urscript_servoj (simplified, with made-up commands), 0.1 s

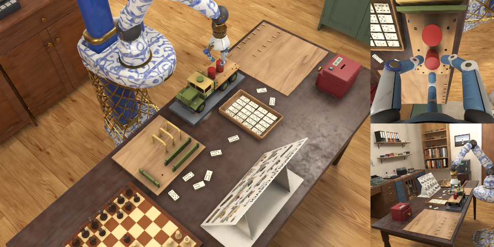R joints 5 28 46 118 -28 45 -89, 392 217 162, 1 0 -100, -84 54 -1, 41, tips 0 -28 146, 25 14 146, -25 14 146. Torso joints 530. Base. Camera 1156 -804 1398, -42 42 -80, 76 65 -6
servoj([0.0816, 0.4815, 0.7987, 2.0549, -0.4925, 0.7921, -1.5525])
rq_move(182)
set_thumb([0.000, -0.028, 0.146])
set_index([0.025, 0.014, 0.146])
set_middle([-0.025, 0.014, 0.146])
set_torso([0.530])
set_base([0.000, 0.000, 0.0000])

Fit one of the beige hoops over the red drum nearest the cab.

servoj([0.1626, 0.3848, 0.7929, 2.0818, -0.3826, 0.8104, -1.4719])
rq_move(195)
set_thumb([0.000, -0.024, 0.146])
set_index([0.021, 0.013, 0.147])
set_middle([-0.022, 0.012, 0.146])
set_base([0.000, 0.000, -0.0002])
